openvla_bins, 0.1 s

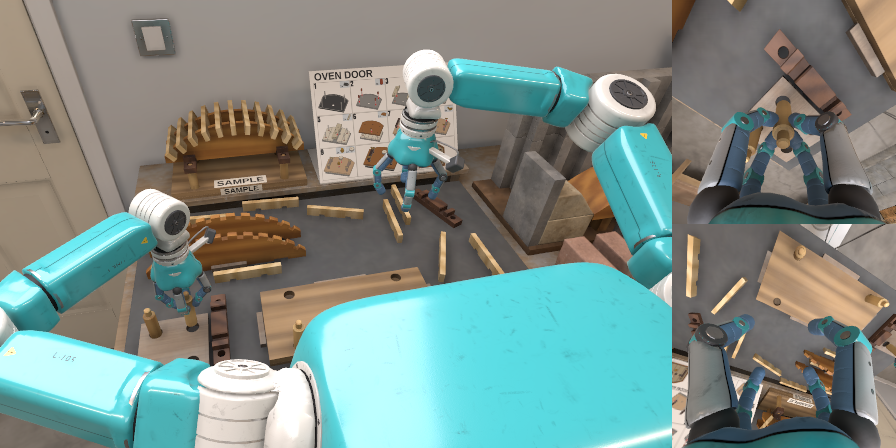R 128 -61 812, -5 74 67, -99 -10 4, 78, tips 0 -49 123, 42 0 123, 0 42 123, -42 0 123. L -283 149 833, -3 77 64, 97 -13 19, 15, tips 0 16 122, 17 0 122, 0 -12 122, -12 0 122. Base. Camera 1551, 3 -77 -64

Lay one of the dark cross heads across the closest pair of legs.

133 125 139 128 137 140 136 128 130 128 126 128 128 128 126 128 130 128 128 138 120 125 128 129 129 0 128 128 128 128 128 128 128 128 128 128 128 128 128 128 128
